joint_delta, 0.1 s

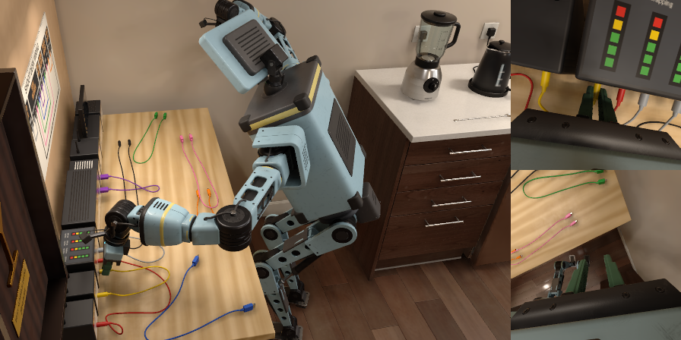R joints 153 58 -79 113 116 -112 49, 411 -286 321, 14 3 -99, 21 -98 0, 31. L joints 107 86 -77 88 81 -72 28, 495 630 50, 29 13 -95, 42 -91 0, 11. Torso joints 333. Base. Camera -98 1547 1184, 14 -79 -59, -98 -21 5

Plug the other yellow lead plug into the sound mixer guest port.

R499498499498499500500500 L500489502480498505492490 B500500500
